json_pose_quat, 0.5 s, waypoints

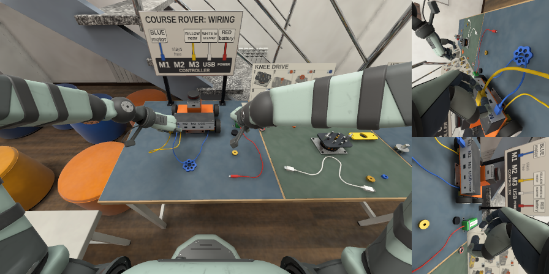R 511 -138 173, 24 -42 -88, 88 47 1, 11, tips 14 23 91, 14 56 92, 5 36 62, -9 34 55. L 511 134 148, 48 2 -88, -2 100 1, 6, tips 15 -26 90, 16 -51 91, 5 -38 53, -9 -36 47. Base. Head 0 49. Camera 132 0 546, 66 0 -75, 0 -100 0
{"right": {"position": [0.511, -0.138, 0.173], "rotation": [0.215, 0.498, 0.831, -0.123], "gripper": 0.011, "thumb": [0.014, 0.023, 0.091], "index": [0.014, 0.056, 0.092], "middle": [0.005, 0.036, 0.062], "ring": [-0.009, 0.034, 0.055]}, "left": {"position": [0.511, 0.134, 0.148], "rotation": [0.250, -0.007, 0.968, 0.006], "gripper": 0.006, "thumb": [0.015, -0.026, 0.090], "index": [0.016, -0.051, 0.091], "middle": [0.005, -0.038, 0.053], "ring": [-0.009, -0.036, 0.047]}, "base": [0.000, 0.000, 0.000], "head": [0.000, 0.850]}

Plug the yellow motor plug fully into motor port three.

{"right": {"position": [0.507, -0.179, 0.173], "rotation": [0.177, 0.686, 0.685, -0.172], "index": [0.014, 0.057, 0.091], "ring": [-0.009, 0.034, 0.056]}, "left": {"position": [0.535, 0.051, 0.099], "rotation": [0.253, -0.011, 0.967, 0.007], "gripper": 0.000, "thumb": [0.015, -0.033, 0.088], "index": [0.017, -0.043, 0.086]}}
